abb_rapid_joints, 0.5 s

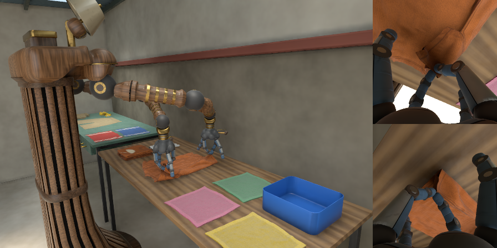R joints 36 80 -106 74 85 -72 -140, 786 -255 71, 0 0 -100, -100 2 0, 0, tips 0 -11 176, 116 0 177, 2 4 171, -125 0 174. L joints -10 80 -109 98 77 -73 -84, 403 -256 75, 0 -1 -100, 97 -26 0, 0, tips 0 10 176, 116 0 177, 0 -10 175, -115 0 177. Torso joints 381. Base. Camera -379 -1419 649, 62 75 -22, 77 -64 -4
T_ROB_R: MoveAbsJ [36.5,80.0,-106.4,73.5,84.6,-71.7,-139.7], vmax, fine, tool0;
T_ROB_R: g_MoveTo 0.0;
T_ROB_R: Set_thumb [0.0,-10.6,176.4];
T_ROB_R: Set_index [115.5,-0.1,176.8];
T_ROB_R: Set_middle [1.7,3.7,171.3];
T_ROB_R: Set_ring [-124.6,0.0,173.8];
T_ROB_L: MoveAbsJ [-9.8,79.6,-108.5,97.6,76.5,-73.0,-84.0], vmax, fine, tool0;
T_ROB_L: g_MoveTo 0.3;
T_ROB_L: Set_thumb [0.0,10.3,176.2];
T_ROB_L: Set_index [116.0,0.0,176.7];
T_ROB_L: Set_middle [-0.1,-9.6,175.4];
T_ROB_L: Set_ring [-115.1,0.0,176.8];
Set_torso [380.7];
Set_base [0.0,0.0,0.0];

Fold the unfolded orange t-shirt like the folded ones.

T_ROB_R: MoveAbsJ [33.6,77.6,-106.5,71.3,83.0,-70.7,-138.5], vmax, fine, tool0;
T_ROB_R: Set_thumb [0.0,3.3,166.9];
T_ROB_R: Set_index [115.2,-0.1,177.0];
T_ROB_R: Set_middle [0.2,-10.3,161.5];
T_ROB_R: Set_ring [-129.3,0.0,170.2];
T_ROB_L: MoveAbsJ [-6.7,78.4,-111.5,100.4,73.9,-71.5,-89.2], vmax, fine, tool0;
T_ROB_L: g_MoveTo 0.0;
T_ROB_L: Set_thumb [0.0,-4.3,166.1];
T_ROB_L: Set_index [115.8,0.0,176.8];
T_ROB_L: Set_middle [-0.3,12.2,159.7];
T_ROB_L: Set_ring [-115.9,0.0,176.6];
